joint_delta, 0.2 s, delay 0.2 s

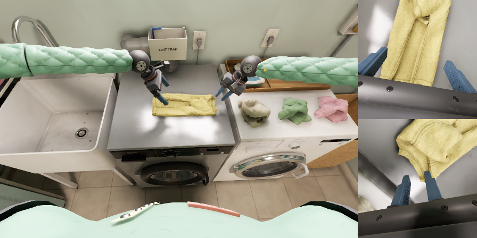R joints 78 54 -104 105 -84 49 -116, 712 -214 62, -1 44 -90, 35 84 41, 28. L joints 80 44 -103 109 89 -48 -28, 696 62 104, 0 -47 -88, -100 0 0, 110. Torso joints 826. Base. Head 0 56. Camera 136 -1 722, 55 0 -83, 0 -100 0

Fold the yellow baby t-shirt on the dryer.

R459524521499545445319500 L500500500500501500500500 B500500500
